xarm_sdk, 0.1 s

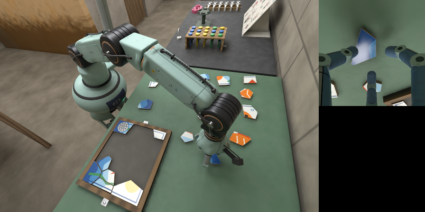R 652 -63 40, -1 0 -100, -75 -66 0, 54, tips 0 -35 147, 30 17 147, -30 17 146. Base. Camera 696 -305 596, -46 46 -76, 80 58 -14
arm.set_servo_cartesian([651.9, -63.4, 39.7, 179.7, 0.2, -48.7])
arm.set_gripper_position(321)
arm.move_thumb(0.0, -35.0, 146.5)
arm.move_index(30.1, 17.1, 146.8)
arm.move_middle(-30.4, 17.0, 146.3)
base.move(0.0, 0.0, 0.0)

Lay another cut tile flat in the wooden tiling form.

arm.set_servo_cartesian([658.9, -56.7, 35.3, 180.0, -0.3, -49.5])
arm.set_gripper_position(322)
arm.move_thumb(0.0, -35.1, 146.5)
arm.move_index(30.5, 17.0, 146.8)
arm.move_middle(-30.3, 16.8, 147.0)
base.move(0.1, 0.0, 0.0)
